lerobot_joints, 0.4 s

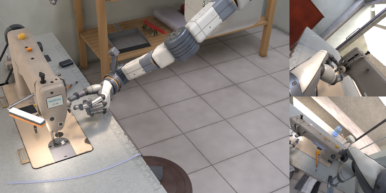R joints 95 32 -66 94 -116 96 -126, 522 -99 1078, 0 0 -100, 100 0 0, 96, tips 15 -12 123, 21 106 124, 4 106 125, -13 107 122, -28 104 102. L joints 64 13 -113 61 -9 -94 -145, 622 174 865, 100 1 -1, 1 -100 -3, 19, tips 15 -23 124, 15 -71 125, 6 -43 73, -9 -39 64, -21 -39 57. Torso joints 529. Camera 868 1144 1559, -36 -74 -57, -90 45 -1
{"right_j1.pos": 94.9, "right_j2.pos": 32.4, "right_j3.pos": -66.3, "right_j4.pos": 93.7, "right_j5.pos": -116.3, "right_j6.pos": 96.2, "right_j7.pos": -125.8, "right_grip.pos": 100, "right_thumb_x.pos": 14.9, "right_thumb_y.pos": -12.0, "right_thumb_z.pos": 123.1, "right_index_x.pos": 21.1, "right_index_y.pos": 105.6, "right_index_z.pos": 124.2, "right_middle_x.pos": 3.9, "right_middle_y.pos": 106.3, "right_middle_z.pos": 125.3, "right_ring_x.pos": -12.6, "right_ring_y.pos": 106.7, "right_ring_z.pos": 121.6, "right_little_x.pos": -28.2, "right_little_y.pos": 104.3, "right_little_z.pos": 102.2, "left_j1.pos": 64.1, "left_j2.pos": 13.4, "left_j3.pos": -112.7, "left_j4.pos": 60.9, "left_j5.pos": -9.4, "left_j6.pos": -93.6, "left_j7.pos": -145.3, "left_grip.pos": 19, "left_thumb_x.pos": 15.4, "left_thumb_y.pos": -23.3, "left_thumb_z.pos": 124.2, "left_index_x.pos": 15.1, "left_index_y.pos": -70.6, "left_index_z.pos": 125.1, "left_middle_x.pos": 6.3, "left_middle_y.pos": -42.9, "left_middle_z.pos": 73.2, "left_ring_x.pos": -9.5, "left_ring_y.pos": -39.3, "left_ring_z.pos": 64.1, "left_little_x.pos": -21.3, "left_little_y.pos": -39.5, "left_little_z.pos": 57.0, "t1.pos": 529.0}

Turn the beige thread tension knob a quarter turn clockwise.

{"right_j1.pos": 95.0, "right_j2.pos": 32.4, "right_j3.pos": -66.3, "right_j4.pos": 93.7, "right_j5.pos": -116.3, "right_j6.pos": 96.2, "right_j7.pos": -125.8, "right_grip.pos": 100, "right_thumb_x.pos": 14.9, "right_thumb_y.pos": -12.0, "right_thumb_z.pos": 123.1, "right_index_x.pos": 21.1, "right_index_y.pos": 105.6, "right_index_z.pos": 124.3, "right_middle_x.pos": 3.9, "right_middle_y.pos": 106.3, "right_middle_z.pos": 125.3, "right_ring_x.pos": -12.6, "right_ring_y.pos": 106.7, "right_ring_z.pos": 121.6, "right_little_x.pos": -28.2, "right_little_y.pos": 104.3, "right_little_z.pos": 102.2, "left_j1.pos": 66.2, "left_j2.pos": 19.6, "left_j3.pos": -115.5, "left_j4.pos": 79.1, "left_j5.pos": -9.3, "left_j6.pos": -105.6, "left_j7.pos": -144.9, "left_grip.pos": 20, "left_thumb_x.pos": 14.9, "left_thumb_y.pos": -22.9, "left_thumb_z.pos": 124.2, "left_index_x.pos": 15.0, "left_index_y.pos": -70.3, "left_index_z.pos": 125.1, "left_middle_x.pos": 6.2, "left_middle_y.pos": -42.7, "left_middle_z.pos": 73.1, "left_ring_x.pos": -9.4, "left_ring_y.pos": -40.3, "left_ring_z.pos": 65.5, "left_little_x.pos": -21.4, "left_little_y.pos": -39.4, "left_little_z.pos": 58.7, "t1.pos": 528.9}
